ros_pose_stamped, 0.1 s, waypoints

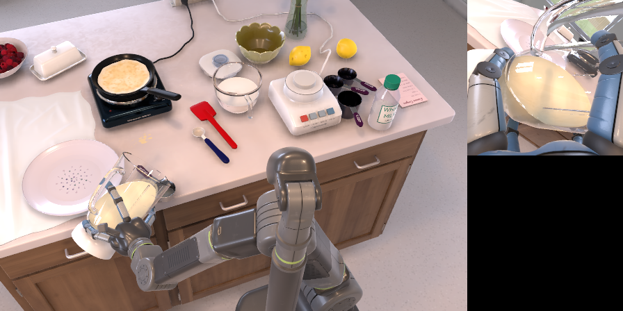R 389 410 74, 93 23 -27, 19 -97 -17, 150, tips 0 -74 149, 96 -7 140, -9 94 140, -74 -1 147. Camera -367 368 1119, 61 -22 -76, -35 -94 0
pose: {position: {x: 0.3895, y: 0.4100, z: 0.0738}, orientation: {x: -0.797, y: -0.028, z: -0.590, w: 0.125}}
gripper: {position: 0.1501}
thumb: {thumb_x: 0.0000, thumb_y: -0.0743, thumb_z: 0.1489}
index: {index_x: 0.0959, index_y: -0.0070, index_z: 0.1398}
middle: {middle_x: -0.0089, middle_y: 0.0937, middle_z: 0.1401}
ring: {ring_x: -0.0736, ring_y: -0.0012, ring_z: 0.1465}

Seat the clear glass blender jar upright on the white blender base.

pose: {position: {x: 0.3892, y: 0.4101, z: 0.0766}, orientation: {x: -0.795, y: -0.024, z: -0.592, w: 0.129}}
gripper: {position: 0.1374}
thumb: {thumb_x: 0.0000, thumb_y: -0.0642, thumb_z: 0.1503}
index: {index_x: 0.0720, index_y: 0.0000, index_z: 0.1488}
middle: {middle_x: -0.0002, middle_y: 0.0676, middle_z: 0.1483}
ring: {ring_x: -0.0296, ring_y: -0.0010, ring_z: 0.1446}
